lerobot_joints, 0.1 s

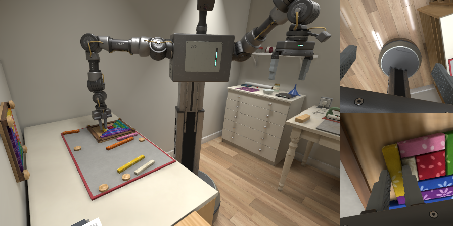R joints 35 99 -116 107 -9 -10 56, 75 -620 47, -1 0 -100, -52 85 0, 19. L joints 129 12 -127 79 -72 43 151, 589 183 469, 0 0 -100, 0 -100 0, 110. Torso joints 860. Base. Camera 1197 -325 562, -93 12 -35, 12 99 3
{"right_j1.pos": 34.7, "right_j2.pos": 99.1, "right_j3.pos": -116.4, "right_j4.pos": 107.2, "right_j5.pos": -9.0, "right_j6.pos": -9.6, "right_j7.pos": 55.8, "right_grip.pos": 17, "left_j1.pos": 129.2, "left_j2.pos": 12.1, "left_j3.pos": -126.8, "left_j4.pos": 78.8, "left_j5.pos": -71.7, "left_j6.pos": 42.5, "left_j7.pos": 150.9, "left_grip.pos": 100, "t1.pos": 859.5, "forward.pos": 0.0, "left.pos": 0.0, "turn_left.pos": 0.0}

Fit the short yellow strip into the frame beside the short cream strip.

{"right_j1.pos": 34.7, "right_j2.pos": 99.1, "right_j3.pos": -116.6, "right_j4.pos": 107.1, "right_j5.pos": -8.6, "right_j6.pos": -9.5, "right_j7.pos": 55.7, "right_grip.pos": 30, "left_j1.pos": 129.2, "left_j2.pos": 12.1, "left_j3.pos": -126.8, "left_j4.pos": 78.8, "left_j5.pos": -71.7, "left_j6.pos": 42.5, "left_j7.pos": 150.9, "left_grip.pos": 100, "t1.pos": 859.5, "forward.pos": 0.0, "left.pos": 0.0, "turn_left.pos": 0.0}
